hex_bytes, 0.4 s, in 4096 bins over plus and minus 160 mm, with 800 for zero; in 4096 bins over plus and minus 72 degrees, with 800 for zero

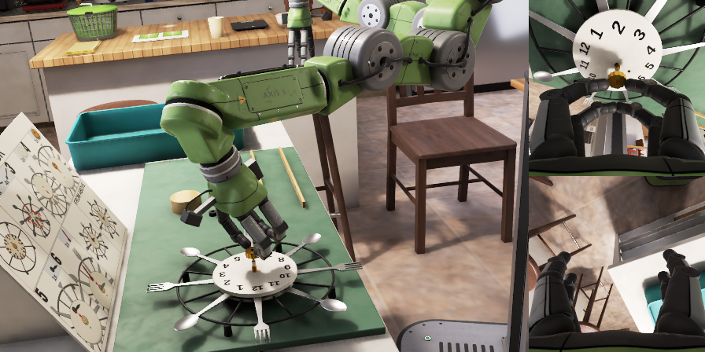R 83 377 1883, 0 100 0, -23 0 -97, 126, tips 18 -74 147, 18 74 147, -18 74 147, -18 -74 147. L -39 459 868, 30 93 21, -57 0 82, 18, tips 19 17 132, 18 -17 131, -18 -6 131, -18 6 131. Base. Camera 1362, -3 37 93, 100 8 0

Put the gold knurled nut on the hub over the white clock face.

80080080080080080000080080080080080080080080080080080080080D802843800800800F94800800800800800800800800800800800800800800800
